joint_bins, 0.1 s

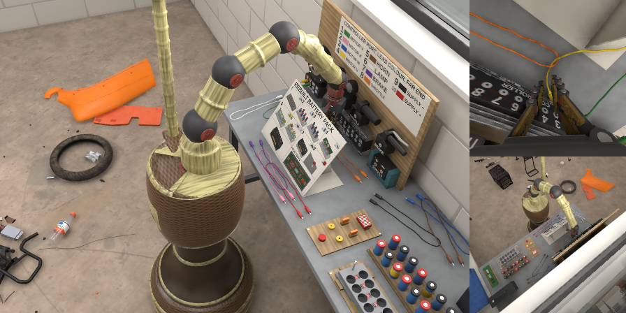R joints -8 31 30 79 7 34 -32, 686 110 47, 9 8 -99, -57 82 1, 15. Torso joints 221. Base. Camera -317 -1193 1483, 26 64 -72, 93 -37 1

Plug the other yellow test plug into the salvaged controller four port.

128 130 129 127 128 126 128 30 128 128 128 128
